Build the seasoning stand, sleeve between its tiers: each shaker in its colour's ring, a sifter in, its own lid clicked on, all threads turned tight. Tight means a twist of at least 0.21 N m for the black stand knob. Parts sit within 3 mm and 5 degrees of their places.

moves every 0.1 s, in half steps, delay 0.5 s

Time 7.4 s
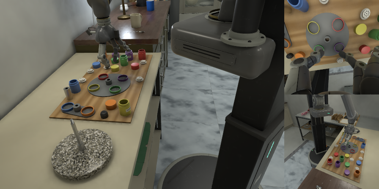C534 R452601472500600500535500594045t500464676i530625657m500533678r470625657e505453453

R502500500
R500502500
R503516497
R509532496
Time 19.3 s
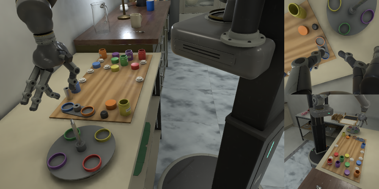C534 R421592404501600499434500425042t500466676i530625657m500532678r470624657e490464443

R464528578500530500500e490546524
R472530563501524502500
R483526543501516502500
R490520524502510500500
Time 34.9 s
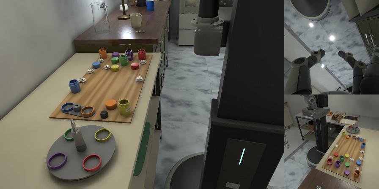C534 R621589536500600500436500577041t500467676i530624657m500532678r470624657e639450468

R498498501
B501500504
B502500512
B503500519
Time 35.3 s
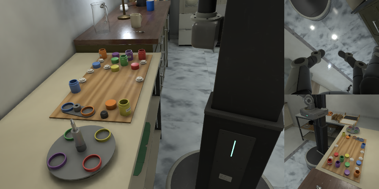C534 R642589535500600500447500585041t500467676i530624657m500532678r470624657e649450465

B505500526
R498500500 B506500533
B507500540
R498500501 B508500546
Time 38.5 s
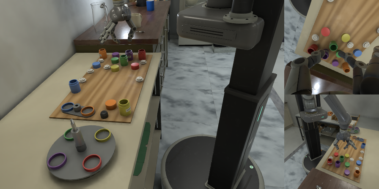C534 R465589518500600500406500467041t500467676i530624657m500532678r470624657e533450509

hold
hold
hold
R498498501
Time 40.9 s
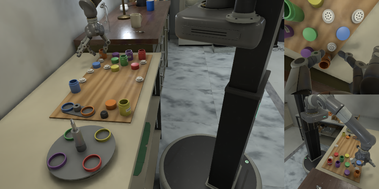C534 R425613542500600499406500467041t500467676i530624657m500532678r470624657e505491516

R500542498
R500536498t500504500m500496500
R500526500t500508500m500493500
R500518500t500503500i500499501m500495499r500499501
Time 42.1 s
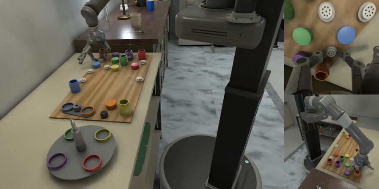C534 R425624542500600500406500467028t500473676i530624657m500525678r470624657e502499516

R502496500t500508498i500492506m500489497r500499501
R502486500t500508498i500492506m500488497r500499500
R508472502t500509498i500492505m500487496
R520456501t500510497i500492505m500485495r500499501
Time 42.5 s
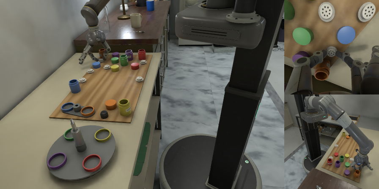C534 R425624542500600500406500467024t500474675i530621660m500522677r470617664e502499516

R543448502t500511497i500492505m500484495r500492505
R569448503i500492505m500483494r500492505
R590454504e568422523
R596460503i500496502r500495503
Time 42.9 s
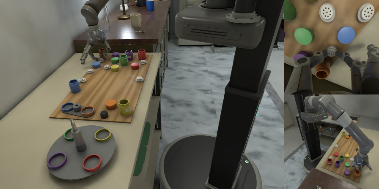C534 R426621542500600500406500467023t500475675i530610668m500522677r470612667e503496516

R598466504r500495503
R600470504
R594480503i500498501
R584494502
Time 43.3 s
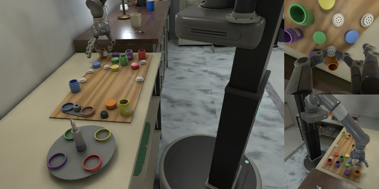C534 R439610543500600501406500467023t500475676i530601674m500521678r470605672e514480520

R563508503
R541516502
R522514501
R508508500
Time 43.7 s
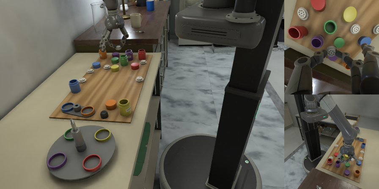C534 R461603543499600501406499466023t500475676i530598675m500521678r470600674e529466521

hold
hold
hold
R498506500
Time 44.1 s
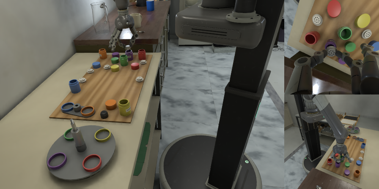C534 R471606544500600500406500467023t500475676i530597676m500521678r470600674e534464522

R498512501
R498516501
R498516500
R500514500
R502510500t500508497i500499500m500487495
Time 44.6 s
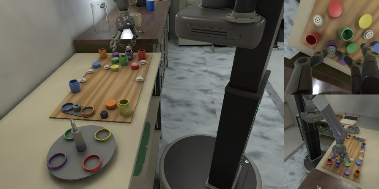C534 R471606544500600500406500467023t500475676i530597676m500521678r470600674e534464522

R502506500t500503499m500495499
R500504500t500499500i500501500m500501500
Rt500498500i500501500m500502500
Rt500497500m500504500
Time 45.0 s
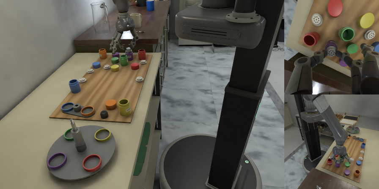C534 R471610544500600500406500467023t500475676i530597676m500521678r470600674e532467523

Rt500496500m500505500
Rt500494500i500513492m500508501r500512493
Rt500494500i500520487r500518488
Rt500497500i500520487m500503500r500516488
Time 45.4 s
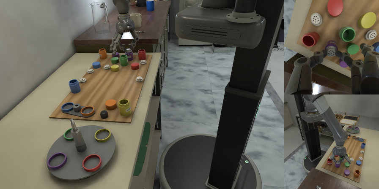C534 R471611544500600500406500467025t500473676i530597676m500522677r470600674e532467523

R500494500i500514490r500512490
R500482500t500501500i500508493r500509493
R495470503500496500500t500494500i500505496m500507500e515488499
R485462511500490500500t500491500m500510500r500503498
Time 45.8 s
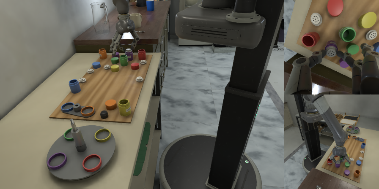C534 R471611544500600500406500467034t500470676i530600674m500528678r470603673e532467523

R471468518500482500500t500491500i500502498
R459484523500474500500
R452500527500470500500r500501499
R451512531500470500500
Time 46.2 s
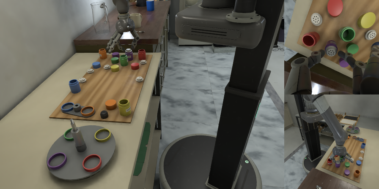C534 R470609544500600500406500467040t500467676i530621660m500530678r470622659e532466523

R452518529500470500500
R452520529500470500500
R454524526502472500500
R462530521501476502500
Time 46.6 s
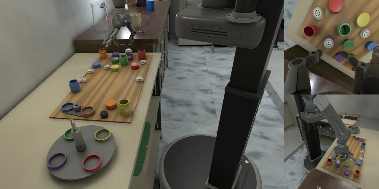C534 R465603547500600500411500454058t500458676i530624657m500540678r470623658e533466524

R473532518501482502500
R483526512502488500500
R490518506500494500500
hold
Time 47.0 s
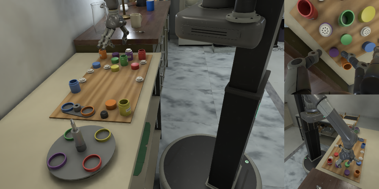C534 R453607555500600499426500433059t500457676i530624657m500540678r470623658e525480526

R498502500
hold
R500500500
R500506500
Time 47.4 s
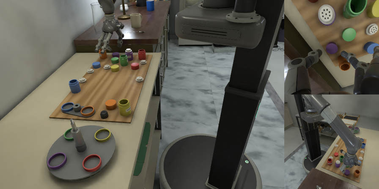C534 R448613558500600500435500424059t500457676i530624657m500540678r470623658e522487527

R500524500
R500538498
R500538500
R500532500t500507500m500494500
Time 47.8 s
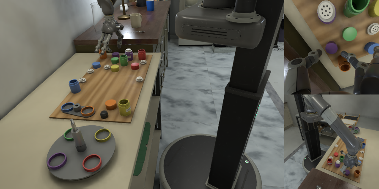C534 R447614558500600499435500424059t500457676i530624657m500540678r470623658e521488527

R502524500t500505500m500496500
R502518500t500509498i500497503m500486497r500499500
Rt500505500i500501500m500496500r500501499
Rt500504500m500497501
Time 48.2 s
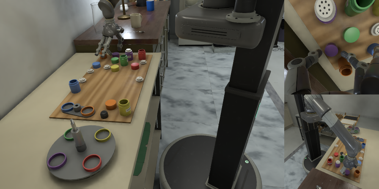C534 R447620558500600499435500424059t500457676i530624657m500540678r470623658e520491528

Rt500507499i500498501m500490498r500503497
Rt500517495i500495504m500473491r500499501
Rt500526491i500493505m500460483r500495504
Ri500494505m500463484r500493506
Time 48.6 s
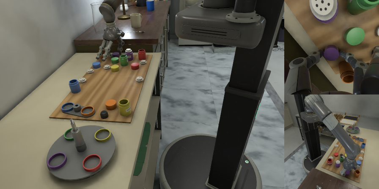C534 R447625558500600499435500424044t500464675i530624658m500532677r470621660e519495528

R500496500t500526492i500496503m500463485r500492506
R500486500t500525492i500497502r500492506
R502474499t500524492m500464486r500494504e512484503
R505456497500502500500i500499500m500465486
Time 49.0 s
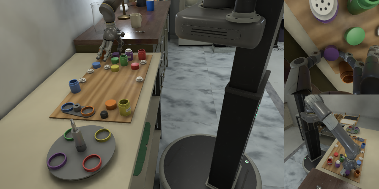C534 R447624558500600500435500424041t500466675i530615665m500530677r470619662e519495528

R515446491500510500500t500523493i500501499m500465487
R527440482500520500500r500497502
R544446474500526500500m500466487r500496502
R550456471500530500500
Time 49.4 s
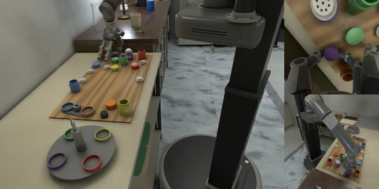C534 R447621558500600500435500424040t500466675i530607671m500530677r470609669e520493528

R553466468498534500500
R553472468499534498500t500522493r500496502
R553478468499532498500
R548490473498528500500m500467487r500495502
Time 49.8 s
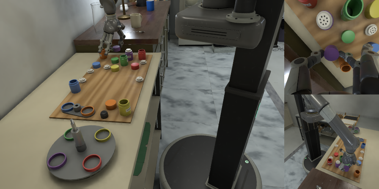C534 R452611555500600500428500431040t500467675i530604673m500531677r470606671e524483527

R536500478498524500500e519480497
R524510485498516500500r500496501
R515510491500508500500r500497501
R507506496500504500500
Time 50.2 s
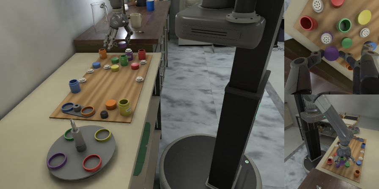C534 R463603548500600501413500451040t500467675i530603673m500531677r470602673e531469524

hold
R500502500499500498500
R500500500
hold
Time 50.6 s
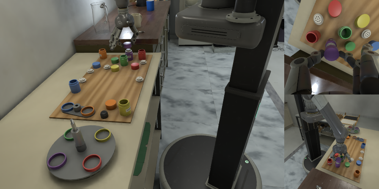C534 R471604544499600500406499466040t500467675i530603673m500531677r470596675e535463522

R500504500
R500516500
R498524500501500502500
R500526500
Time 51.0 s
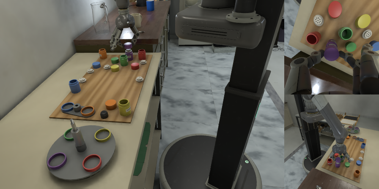C534 R471605544500600500406500467040t500467675i530603673m500531677r470595676e535463522

R500524498
R500520498
R500518500
R500516500
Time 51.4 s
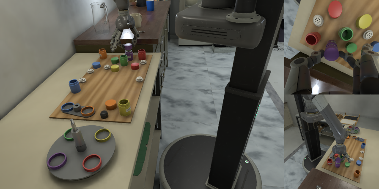C534 R471607544500600500406500467040t500467675i530603673m500531677r470595676e534465523

R500514500
R500518500
R500518500m500466487
R500518498
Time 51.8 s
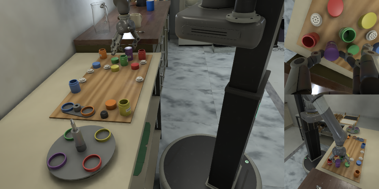C534 R471612543499600500406499467040t500467675i530603673m500531677r470595676e532468524

R500514498t500524493m500465487
R502502499
R502494500t500524492
R500486500
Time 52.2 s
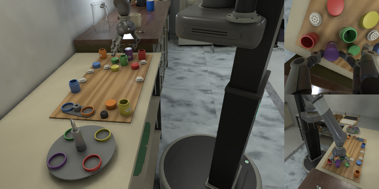C534 R471613544499600501406499467040t500466675i530603673m500530677r470595676e532468524

R500480500
Rt500523493
R500496500
Rm500466487
hold
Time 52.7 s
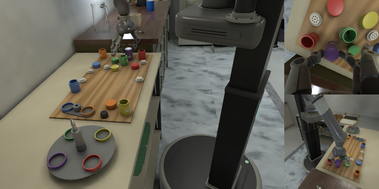C534 R471613543499600500406499467040t500466675i530603673m500530677r470595676e532468524

R500494498
R499486496
R498472491500498500500
R496454484500496500500
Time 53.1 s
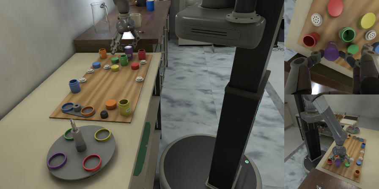C534 R471610543499600500406499467040t500466675i530603673m500530677r470595676e533466523

R494440474500494498500
R491430454500490498500
R484436432498486500500e510454467
R479462410498482500500e495468470
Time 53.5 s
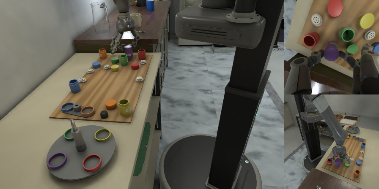C534 R471608543499600500406499466040t500466675i530603673m500531677r470595676e534464522

R478488398498480500500e477480468
R473496392500480500500e469484468
R473496392500478500500
R477494393499478498500
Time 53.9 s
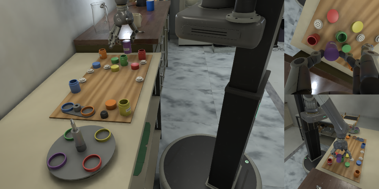C534 R469594535499600501408500461040t500466675i530603673m500531677r470595676e536453515

R476496395499478498500
R475496395500478500500
R475494391500478502500
R475494391498478501500
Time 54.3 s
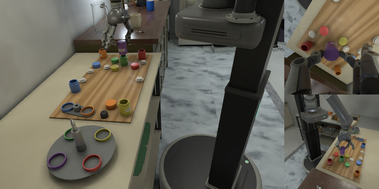C534 R464591516499600501414500449040t500466675i530603673m500531677r470595676e532450510

R475494393498478500500
R475496395500478500500e462506464
R475494393500478500500e460508463
R477494393498478500500e458510461
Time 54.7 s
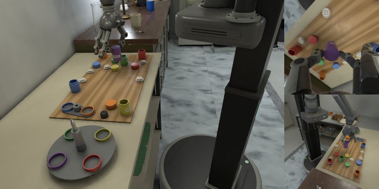C534 R459590492500600500424500435040t500466675i530603673m500531677r470595676e524447502

R475494393498478500500e459510459
R475496393500478500500e457514456
R475494393500478502500e458516455
R475494393500478502500e458518453
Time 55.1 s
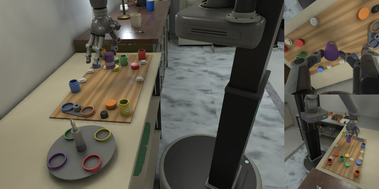C534 R452589466500600500438500422040t500466675i530603673m500531677r470595676e513448491

R475494393500478502500
R475496393498478500500
R475496393498478500500
R475494393500480502500
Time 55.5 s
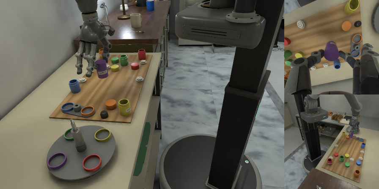C534 R447588445500600500450500413040t500466675i530603673m500531677r470595676e506450484

R475494393500480502500
R477494393500478500500
R476496395500478500500e468536438
R475498395500478502500e468542437
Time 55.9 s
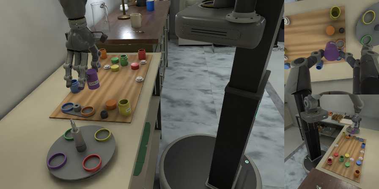C534 R441587418500600500467500406040t500466675i530603673m500531677r470595676e494455470

R475504393498478501500
R476516395498478501500
R478528398500478502500
R477534400500480502500
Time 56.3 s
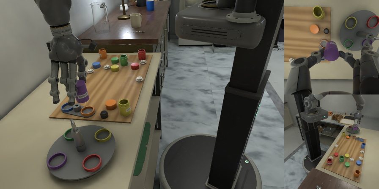C534 R435586395500600500483500401040t500466675i530603673m500531677r470595676e487462455

R478536404500482502500t500522493m500467487
R479536419500484502500
R485532436500486502500
R489526460498490501500
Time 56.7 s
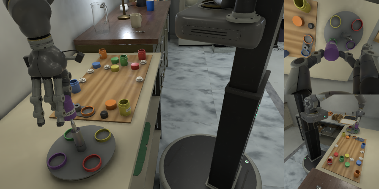C534 R430588372501600500500500400040t500466675i530603673m500531677r470595676e481473439

R495520478
R498510493
R500502500500500502500
hold
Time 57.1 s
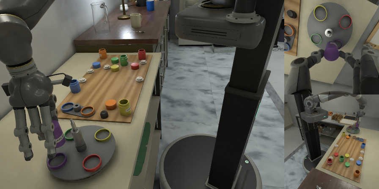C534 R425595353501600500512500401040t500466675i530603673m500531677r470595676e478484425

R500498500
hold
R502506500
R506516499
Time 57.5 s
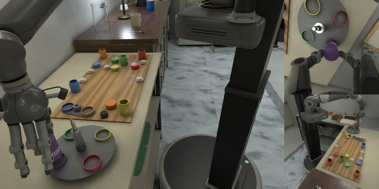C534 R424600347500600500516500401040t500466675i530603673m500531677r470595676e478490419

R504520499
R502518500
R500514500
R502512500e495514505
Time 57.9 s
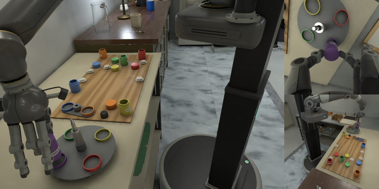C534 R424600347500600500516500401040t500466675i530603673m500531677r470595676e478490419

R500514500e495516505
R500516502e498510500
R500510500
R502504500
